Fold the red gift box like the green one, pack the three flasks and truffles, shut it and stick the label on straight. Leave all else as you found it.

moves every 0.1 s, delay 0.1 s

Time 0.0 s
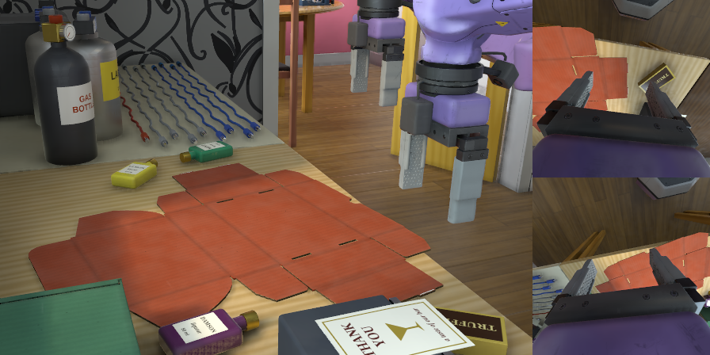C521 R546559500500600500531500405094e600538554 L550569413500600500531500405094e602501348

hold
R500497500 L500497500
R500490500e500491500 L500490500e500491500
R500481500e499482500 L500481500e500482500
R500473500e500474500 L500473500e500473500
R501470500e500470500 L501471500e500470500
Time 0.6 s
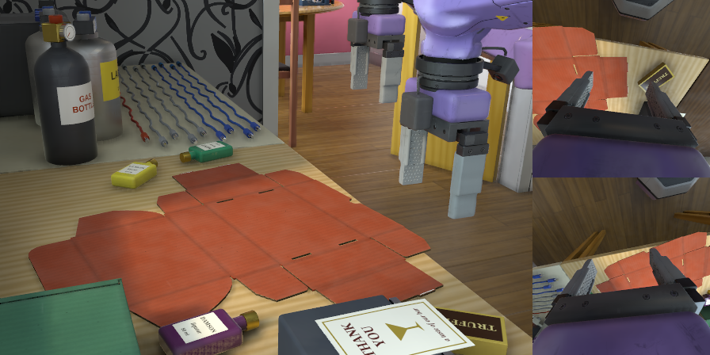C521 R546556500500600500531500405094e600535554 L550566413500600500531500405094e602497348

R500474499e501472500 L500474500e500472500
R500482500e501480500 L500483500e499481500
R500491500 L500491500
hold
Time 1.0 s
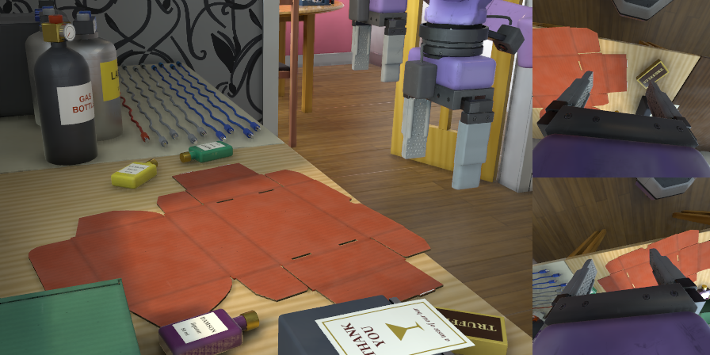C521 R546548500500600500531500405094e600527554 L550558413500600500531500405094e602490348

hold
hold
B500500499
B498500494
B496500485
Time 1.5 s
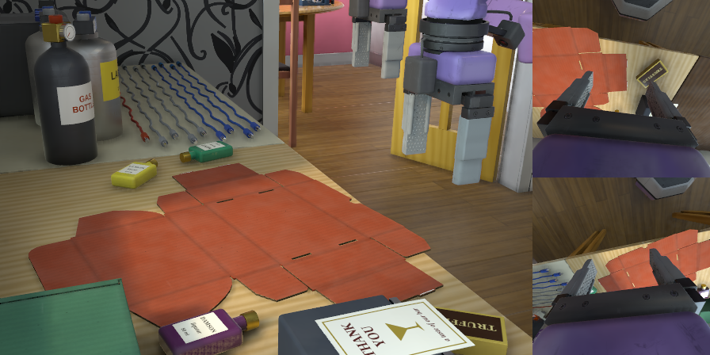C521 R546548500500600500531500405094e601527555 L550558413500600500531500405094e602490348

B494500474
B492500464
R501500501 B490500455
B488501447
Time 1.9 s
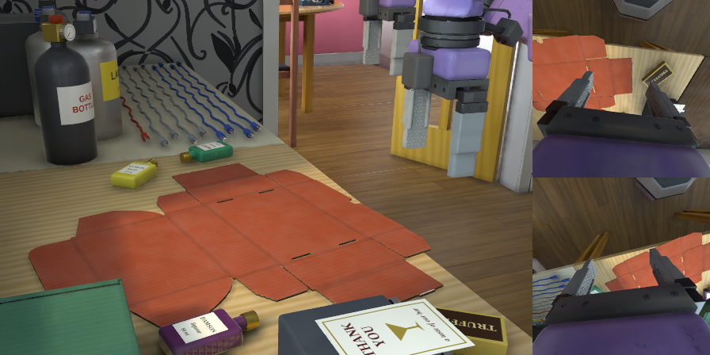C521 R554548509500600500524500403094e615527560 L552558422500600500524500403094e598490354

B486501439
L501499501 B484501433
R501499501 B482501428
B481501422
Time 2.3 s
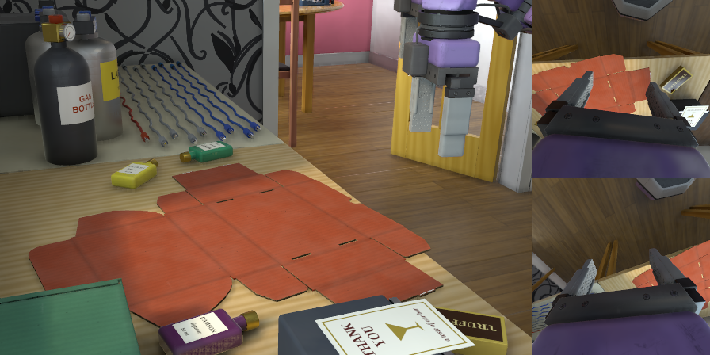C521 R575548527500600500507500400094e646527566 L557558441500600500507500400094e591490367

R501499500 B481501418
L500500501 B480502414
R501500500 B479502412
B479502411
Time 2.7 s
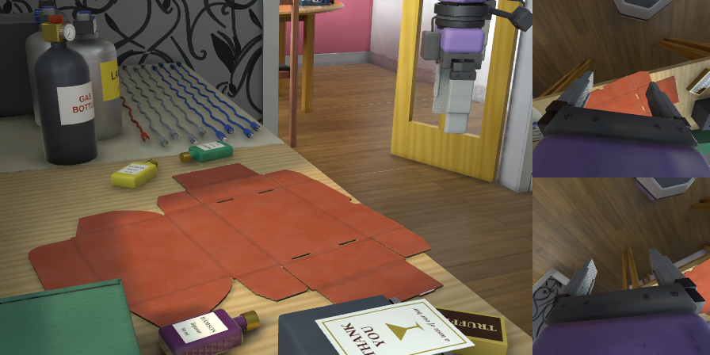C521 R607548544500600500483500401094e686527566 L570558465500600500484500401094e585490386

B479502413
B480502414
L500500499 B480502416
B481502419
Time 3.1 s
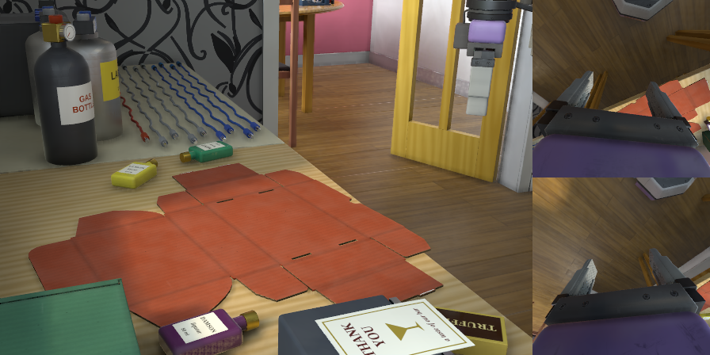C521 R649548555500600500457500410094e726527556 L592558489500600500457500410094e584490406

B481502423
B483501429
B485501436
R498500499 L499500499 B487501443
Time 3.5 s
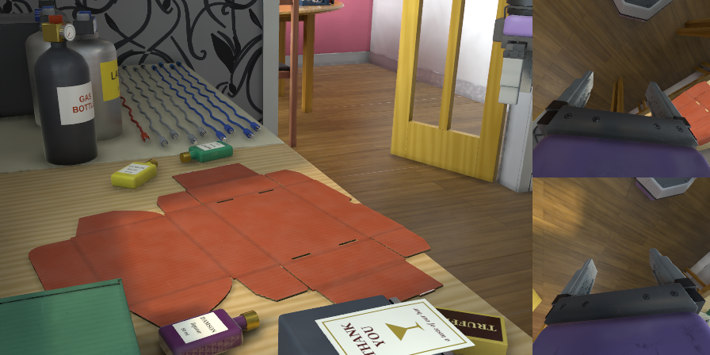C521 R678548555499600500441500419094e757527541 L610558501500600500441500419094e588490422

B488501449
L499500499 B490501458
B492501467
B495501477
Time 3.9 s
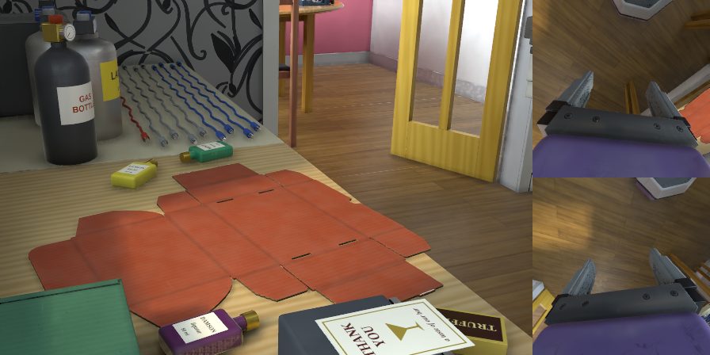C521 R701548552499600500430500428094e774527528 L625558508500600500430500428094e591490432

R498500500 B497501486
R498500501 L498500500 B500501494
B506501498
B515501499
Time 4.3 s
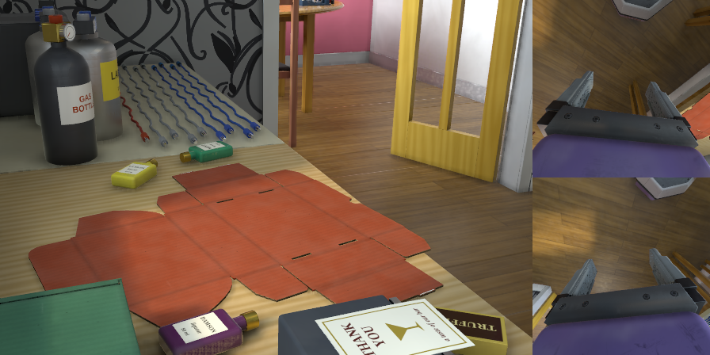C521 R703548551499600500429500430094e776527526 L627558509500600500429500430094e591490434

R498500501 B526500498
B535500495
B543500494
B551500494
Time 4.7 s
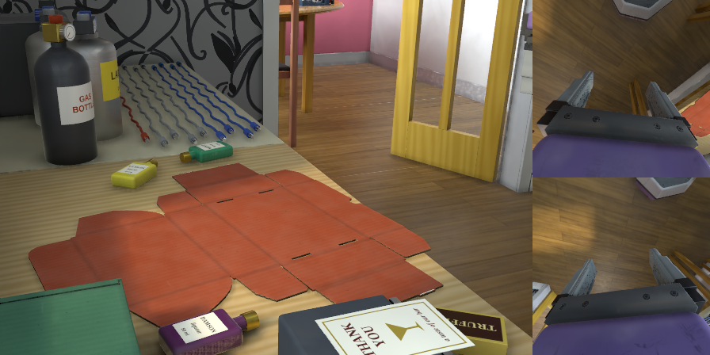C521 R695548559500600500429500430094e767527536 L619558516500600500429500430094e582490443

B558500494
B564500494
B568499494
B572499494
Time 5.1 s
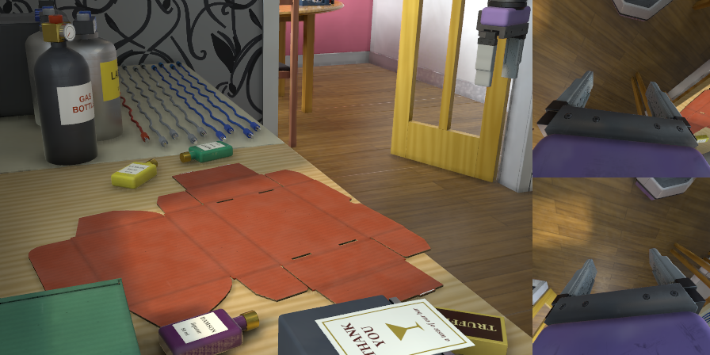C521 R677548578500600500428500431094e750527553 L601558536500600500428500431094e565490462

B574499495
B576499497
B576499496
B574499496
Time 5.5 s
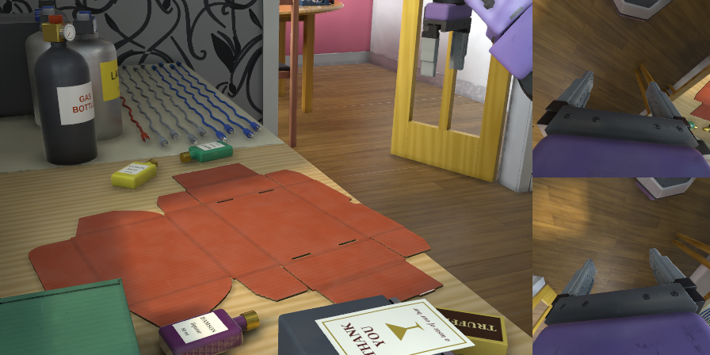C521 R661548597500600500427500431094e731527574 L584558556500600500427500431094e544490485

B571499497
B567499498
B563500499
L500500499 B556500499
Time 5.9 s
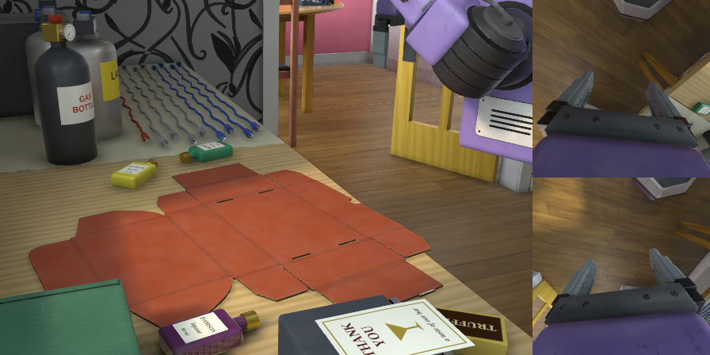C521 R641548620500600500427500432094e713527593 L563558580500600500427500432094e526490506

B549500498
B541500498
B533500499
B523500499
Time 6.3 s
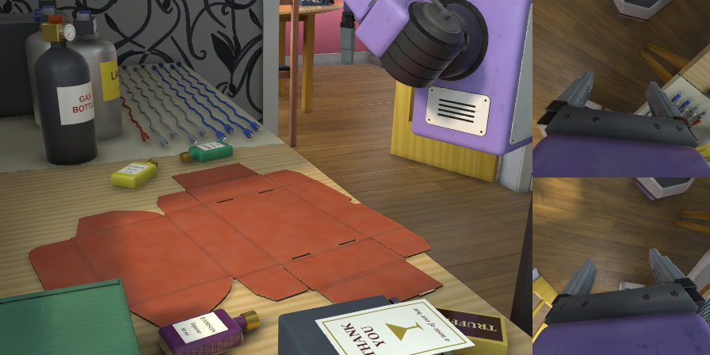C521 R630548632500600500426500432094e701527606 L552558592500600500426500432094e514490519

B513500499
B505500501
B501500506
B499500514
